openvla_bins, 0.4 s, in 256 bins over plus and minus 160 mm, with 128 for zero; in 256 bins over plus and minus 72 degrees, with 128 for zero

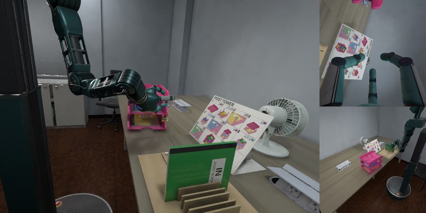R 27 -35 735, 65 -7 76, 32 -88 -36, 44, tips 0 -30 153, 27 15 152, -26 15 152. Base. Camera 1211, 7 -96 -27

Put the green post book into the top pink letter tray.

114 174 54 155 167 169 77 128 128 128 128 128 128 128 128 128 128 128 128
